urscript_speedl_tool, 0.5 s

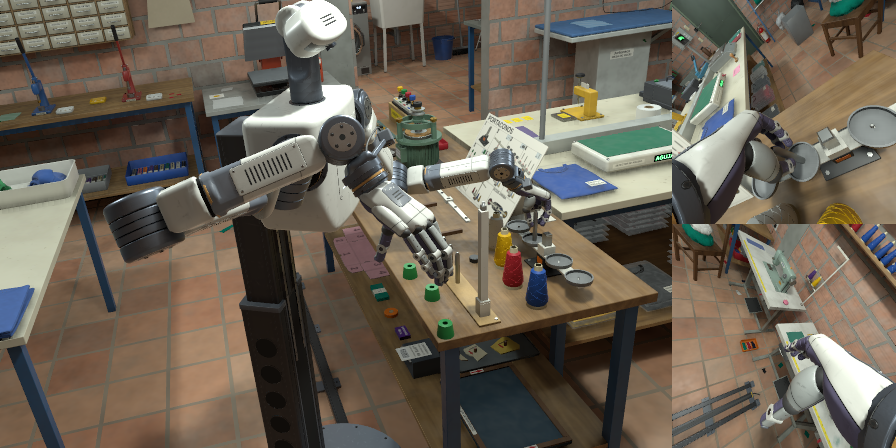R 71 500 861, 0 100 -1, 82 0 -57, 96, tips 15 -12 123, 21 106 124, 4 106 125, -13 107 122, -28 104 102. L 504 860 1657, 1 100 -1, -96 1 -28, 17, tips 15 -31 125, 24 -63 126, 7 -63 125, -10 -40 66, -22 -40 59. Base. Camera 976, -4 44 90, 100 10 0

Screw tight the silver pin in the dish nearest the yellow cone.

speedl(in_tool([0.000, 0.000, 0.000, 0.00, 0.00, 0.00]), a=5) # right
rq_move(0) # right
set_thumb([0.000, 0.000, 0.000]) # right
set_index([0.000, 0.000, 0.000]) # right
set_middle([0.000, 0.000, 0.000]) # right
set_ring([0.000, 0.000, 0.000]) # right
set_little([0.000, 0.000, 0.000]) # right
speedl(in_tool([0.000, 0.000, -0.001, 0.00, 0.00, -1.90]), a=5) # left
rq_move(211) # left
set_thumb([0.000, 0.000, 0.000]) # left
set_index([0.000, 0.000, 0.000]) # left
set_middle([0.000, 0.000, 0.000]) # left
set_ring([0.000, 0.000, 0.000]) # left
set_little([0.002, 0.002, 0.002]) # left
set_base([0.000, 0.000, 0.000])
